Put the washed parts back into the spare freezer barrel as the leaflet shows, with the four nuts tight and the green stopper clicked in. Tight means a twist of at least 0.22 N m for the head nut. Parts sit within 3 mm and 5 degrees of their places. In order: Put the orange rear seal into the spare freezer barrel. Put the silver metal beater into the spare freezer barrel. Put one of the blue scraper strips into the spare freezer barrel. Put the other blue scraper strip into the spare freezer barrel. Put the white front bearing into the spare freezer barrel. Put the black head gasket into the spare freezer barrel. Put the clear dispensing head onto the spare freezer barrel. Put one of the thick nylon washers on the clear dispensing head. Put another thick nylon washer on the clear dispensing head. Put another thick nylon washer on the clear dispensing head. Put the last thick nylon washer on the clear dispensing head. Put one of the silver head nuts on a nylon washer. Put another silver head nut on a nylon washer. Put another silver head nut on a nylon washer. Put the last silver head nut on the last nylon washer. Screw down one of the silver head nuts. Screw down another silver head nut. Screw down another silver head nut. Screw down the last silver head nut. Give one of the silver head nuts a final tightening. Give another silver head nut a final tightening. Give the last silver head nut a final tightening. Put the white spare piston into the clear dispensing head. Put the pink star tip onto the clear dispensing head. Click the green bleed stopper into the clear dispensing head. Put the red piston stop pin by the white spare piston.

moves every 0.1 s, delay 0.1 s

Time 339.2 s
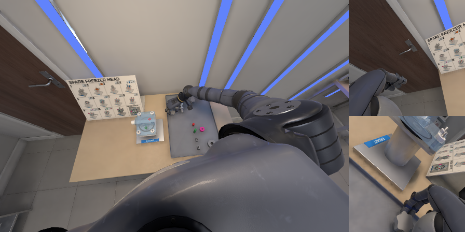C562 R497684358500600500403500477026t515527624i523568625m506568625r490540561l479539555e575598324 L359561261500600500549500413096t515512623i521394624m504394625r487393622l472396602e376569185 E471562

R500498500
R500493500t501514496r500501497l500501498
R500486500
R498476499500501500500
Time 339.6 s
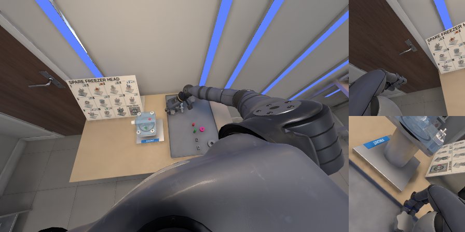C562 R497680358500600500403500477026t515527624i523568625m506568625r490541557l479540552e576597325 L359561261500600500549500413096t515512623i521394624m504394625r487393622l472396602e376569185 E471562

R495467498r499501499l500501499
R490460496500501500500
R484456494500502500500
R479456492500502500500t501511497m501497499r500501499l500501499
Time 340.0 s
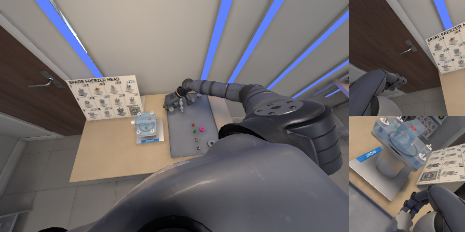C562 R492662356500600501402500480024t515527624i523568625m506566625r490541557l478541552e581591328 L359561261500600500549500413096t515512623i521394624m504394625r487393622l472396602e376569185 E471562

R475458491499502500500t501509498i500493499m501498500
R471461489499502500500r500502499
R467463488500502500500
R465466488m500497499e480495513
